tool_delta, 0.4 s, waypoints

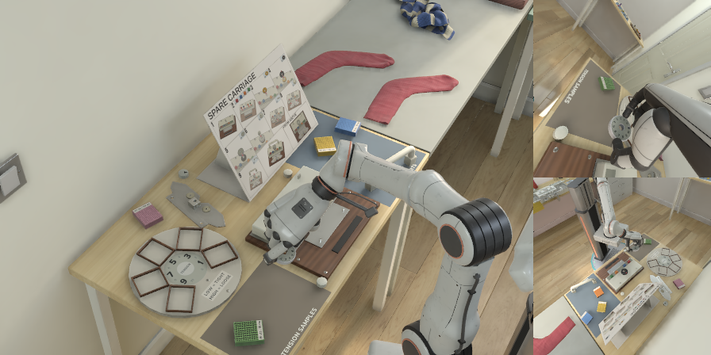R 59 1295 1072, -24 96 18, -72 -5 -70, 33, tips 21 29 163, 22 104 163, 9 63 90, -15 60 80, -31 59 73. Base. Camera 1391, 1 70 72, 100 -1 0

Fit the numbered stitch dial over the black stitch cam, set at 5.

R444425492507488509485t501510498i501490497m500501499r500501499l501500500 B500500500
